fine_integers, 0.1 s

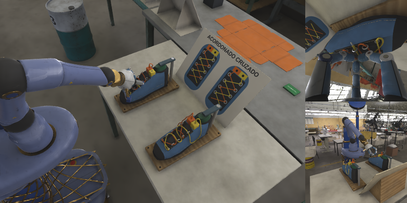R 557 16 131, 62 31 -72, -56 81 -14, 11, tips 0 -13 132, 12 7 132, -12 7 132. Base. Camera 282 -612 856, 31 53 -79, 86 -51 0
55730,1560,13113,-7711,22445,1250,1105,0,-1328,13236,1173,684,13218,-1179,701,13234,0,0,0

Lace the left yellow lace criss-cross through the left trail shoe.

55026,1115,14397,-8571,22118,1958,1180,0,-1324,13241,1143,674,13229,-1265,699,13235,3,-11,0
